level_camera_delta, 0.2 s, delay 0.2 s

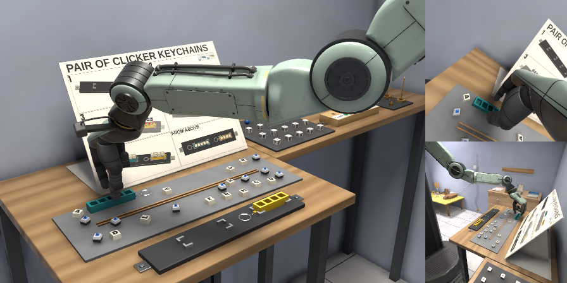R -208 438 839, 0 100 0, -54 0 84, 18, tips 20 30 149, 20 82 150, 8 52 89, -14 48 80. Base. Camera 486, 0 38 93, 100 0 0

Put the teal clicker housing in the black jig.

R500517500500500500499t500500500i500501500m499499499r500500500 B500500500
